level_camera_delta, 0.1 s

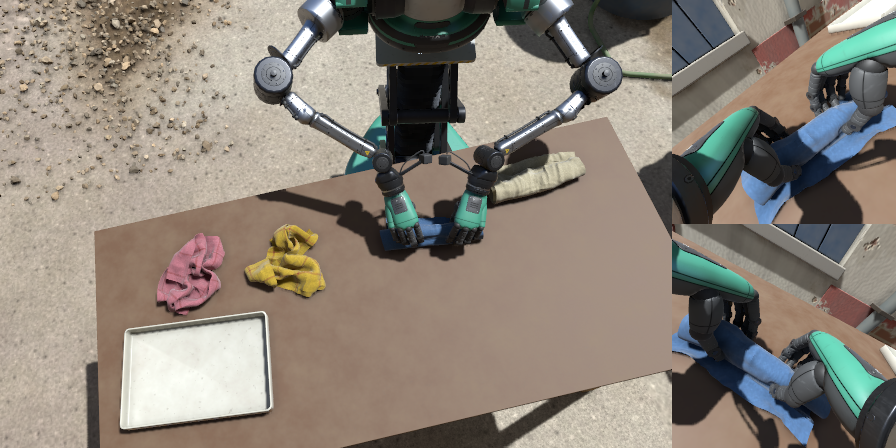R 117 1323 579, 27 95 -15, 16 -20 -97, 33, tips 16 20 125, 21 69 126, 4 66 126, -13 59 122, -28 62 109. L 209 1325 575, -24 96 -15, 19 20 96, 37, tips 17 -11 125, 21 -65 126, 4 -62 126, -13 -58 122, -27 -56 109. Base. Camera 2154, -6 91 42, 100 7 0

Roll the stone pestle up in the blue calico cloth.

R501500504479500499485t502524494i500487496m500492497l500500500 L500501504480500501485t500472495i499515495m500508497r500503499l500499500 B500500500
